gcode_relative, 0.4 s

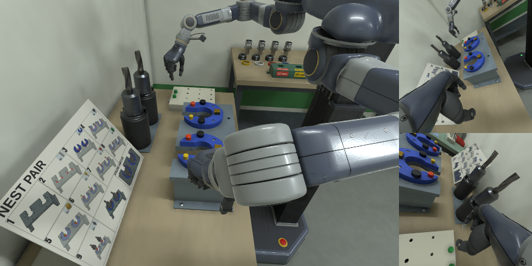R 519 -247 185, 0 1 -100, 54 84 1, 27, tips 16 18 124, 15 76 125, 6 43 74, -10 40 66, -21 39 60. L 344 477 291, 0 0 -100, -34 94 0, 34, tips 15 -13 124, 15 -80 125, 6 -44 74, -10 -40 66, -21 -39 59. Base. Camera 379 738 656, 1 -77 -64, -100 -5 3

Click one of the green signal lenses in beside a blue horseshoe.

T1 G91 G1 X16.6 Y-37.2 Z-73.3 A-0.2 B0.3 C-5.4 S27.0
T2 G91 G1 X0.0 Y0.0 Z0.0 A0.0 B0.0 C0.0 S33.5
